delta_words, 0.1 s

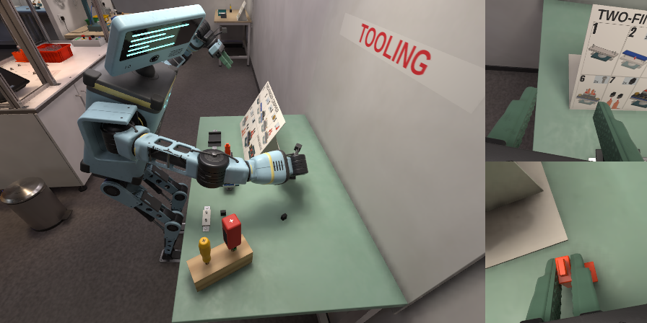R 211 700 736, 4 75 66, 100 -1 -5, 11. L -65 403 1240, 65 76 -6, -10 0 -100, 58. Base. Camera 1590, 1 66 75, 100 -1 0

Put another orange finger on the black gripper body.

R left 2 up 33 cw 2 close 11 L right 0
